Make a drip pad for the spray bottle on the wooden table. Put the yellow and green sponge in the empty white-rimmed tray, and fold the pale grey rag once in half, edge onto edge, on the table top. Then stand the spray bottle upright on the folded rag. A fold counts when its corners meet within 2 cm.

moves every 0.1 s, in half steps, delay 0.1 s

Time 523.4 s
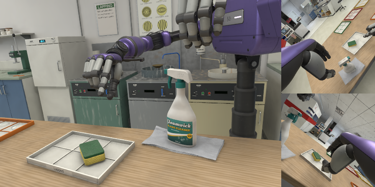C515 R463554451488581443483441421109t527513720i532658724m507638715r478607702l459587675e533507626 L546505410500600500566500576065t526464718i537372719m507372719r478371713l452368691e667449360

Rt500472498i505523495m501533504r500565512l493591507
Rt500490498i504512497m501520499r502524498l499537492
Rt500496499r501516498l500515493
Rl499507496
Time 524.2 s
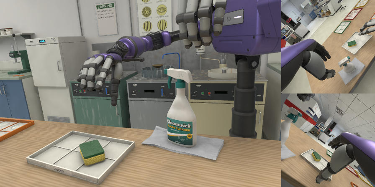C515 R463554451488581443483441421168t526481716i537682718m507683719r478684713l452676683e533506626 L546505410500600500566500576065t526464718i537372719m507372719r478371713l452368691e667449360

hold
hold
hold
hold
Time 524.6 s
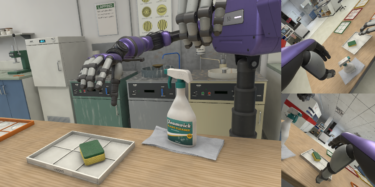C515 R463554451488581443483441421168t526481716i537682718m507683719r478684713l452676683e533506626 L546505410500600500566500576065t526464718i537372719m507372719r478371713l452368691e667449360

hold
hold
hold
hold
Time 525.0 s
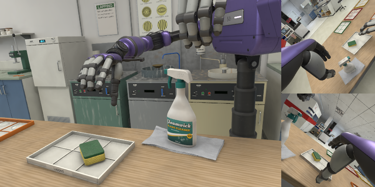C515 R463554451488581443483441421168t526481716i537682718m507683719r478684713l452676683e533506626 L546505410500600500566500576065t526464718i537372719m507372719r478371713l452368691e667449360

done
